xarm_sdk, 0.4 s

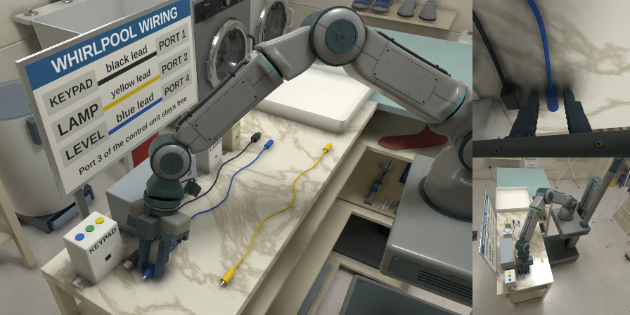R 559 462 16, 2 40 -92, -100 6 0, 29. Base. Camera 173 844 665, 37 -71 -60, -89 -46 0
arm.set_servo_cartesian([558.6, 461.6, 16.3, 179.9, 23.4, -93.6])
arm.set_gripper_position(226)
base.move(0.0, 0.0, 0.0)

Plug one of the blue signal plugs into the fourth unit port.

arm.set_servo_cartesian([558.4, 461.7, 17.1, 180.0, 23.4, -93.6])
arm.set_gripper_position(2)
base.move(0.2, 0.0, 0.0)
